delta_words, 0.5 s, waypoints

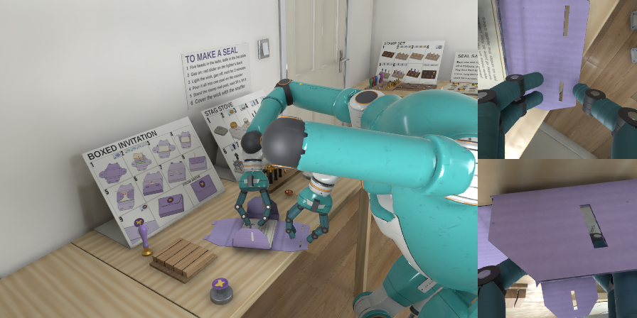R 6 581 948, -5 89 -46, 97 -8 -24, 24, tips 0 -21 146, 12 20 146, -12 20 147. L 132 580 861, -31 95 7, 92 32 -22, 31, tips 0 25 146, 12 -23 146, -12 -23 147. Base. Camera 607, -3 37 93, 100 7 0

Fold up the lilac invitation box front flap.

R right 1 down 14 away 3 tipaway 1 open 3t500500501i500506505m500500499 L left 3 down 4 away 1 tipaway 0 close 1t500499500i500501500m500500500 B500500500
